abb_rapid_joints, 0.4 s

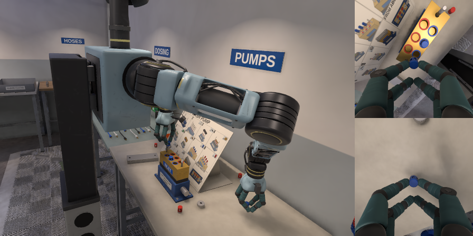R joints 81 55 -122 95 -101 52 -104, 432 -296 857, 0 0 -100, 87 -50 0, 13, tips 19 -15 131, 19 14 131, -19 6 128, -19 -6 128. L joints 77 31 -99 136 -109 88 -40, 252 53 1007, 0 1 -100, -84 -54 -1, 14, tips 19 15 131, 19 -15 131, -19 -8 129, -19 7 129. Torso joints 805. Base. Camera -144 -723 1410, 48 82 -32, 87 -49 5
T_ROB_R: MoveAbsJ [81.4,54.5,-121.9,95.4,-100.8,51.9,-104.1], vmax, fine, tool0;
T_ROB_R: g_MoveTo 12.6;
T_ROB_R: Set_thumb [18.9,-14.7,130.8];
T_ROB_R: Set_index [18.6,14.1,130.9];
T_ROB_R: Set_middle [-18.6,6.4,128.0];
T_ROB_R: Set_ring [-18.6,-6.2,128.1];
T_ROB_L: MoveAbsJ [76.8,30.5,-99.0,136.3,-109.3,88.0,-39.9], vmax, fine, tool0;
T_ROB_L: g_MoveTo 13.9;
T_ROB_L: Set_thumb [18.8,14.9,130.8];
T_ROB_L: Set_index [18.6,-15.2,130.7];
T_ROB_L: Set_middle [-18.6,-8.2,128.7];
T_ROB_L: Set_ring [-18.6,7.4,128.9];
Set_torso [805.4];
Set_base [0.0,0.0,0.0];

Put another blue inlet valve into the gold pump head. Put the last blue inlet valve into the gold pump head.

T_ROB_R: MoveAbsJ [81.4,54.6,-121.9,95.3,-100.7,51.9,-104.2], vmax, fine, tool0;
T_ROB_R: g_MoveTo 0.0;
T_ROB_R: Set_thumb [18.9,-10.9,129.9];
T_ROB_R: Set_index [18.6,8.3,129.0];
T_ROB_R: Set_middle [-18.6,8.7,129.3];
T_ROB_R: Set_ring [-18.6,-8.5,129.4];
T_ROB_L: MoveAbsJ [73.0,29.0,-103.7,133.5,-116.1,85.0,-37.5], vmax, fine, tool0;
T_ROB_L: g_MoveTo 0.0;
T_ROB_L: Set_thumb [18.8,8.9,128.8];
T_ROB_L: Set_index [18.6,-5.2,127.7];
T_ROB_L: Set_middle [-18.6,-3.5,127.3];
T_ROB_L: Set_ring [-18.6,2.9,127.5];
Set_base [-0.1,0.1,0.0];
